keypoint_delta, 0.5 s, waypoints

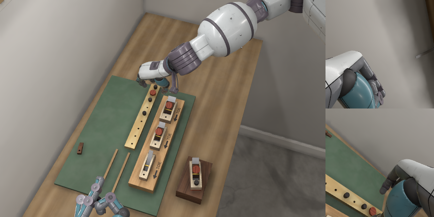R -26 985 805, 7 98 20, -93 -1 36, 35, tips 21 20 153, 21 96 154, 9 54 93. L -130 698 294, 4 -18 98, 100 1 -4, 0, tips 29 -54 100, 26 -60 154, 8 -54 93. Base. Camera 1130, 1 81 58, 100 -1 0

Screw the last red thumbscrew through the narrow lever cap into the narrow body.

R502574581486505458485506453t500502500i500499500m500500500 L500501500t500500500i500500500m500500500 B500500500
